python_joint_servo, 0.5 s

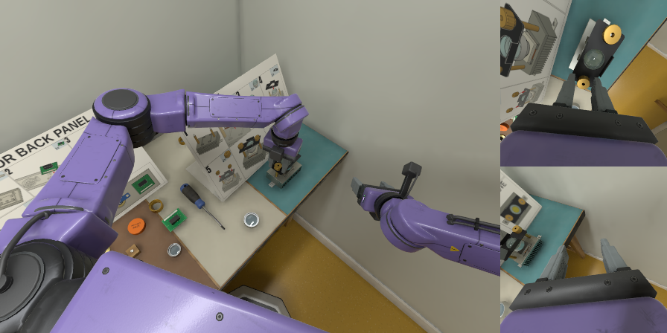R joints 112 60 45 135 3 66 79, 500 -188 143, 76 10 -64, 13 -99 0, 62. L joints 88 25 81 88 60 96 24, 519 62 100, -1 0 -100, -17 -99 0, 32. Torso joints 821. Base. Head 18 56. Camera 118 22 674, 53 17 -83, 31 -95 0
right.servo_j([1.952, 1.049, 0.784, 2.362, 0.055, 1.146, 1.380])
right.gripper.move(0.062)
left.servo_j([1.529, 0.433, 1.410, 1.527, 1.040, 1.672, 0.422])
left.gripper.move(0.032)
torso.move(0.821)
base.move(0.000, 0.000, 0.000)
head.move(0.316, 0.976)

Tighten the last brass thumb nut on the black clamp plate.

right.servo_j([1.957, 1.051, 0.785, 2.363, 0.062, 1.145, 1.375])
left.servo_j([1.420, 0.449, 1.550, 1.540, 0.883, 1.785, 1.590])
torso.move(0.819)
